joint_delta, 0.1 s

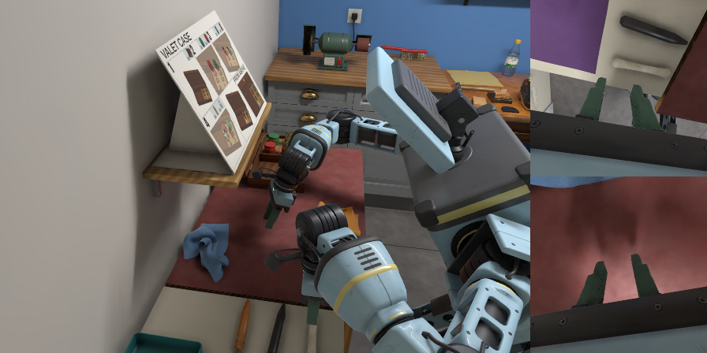R joints 120 32 -87 104 -108 81 -123, 569 -97 41, 32 10 -94, 28 -96 -1, 34. L joints 140 68 -87 122 105 -103 55, 418 322 151, 0 1 -100, 0 -100 -1, 34. Torso joints 307. Base. Camera 430 918 818, 13 -84 -52, -99 -16 2

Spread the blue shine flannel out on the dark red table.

R504460497367518467410500 L499500500500500501500500 B500500500
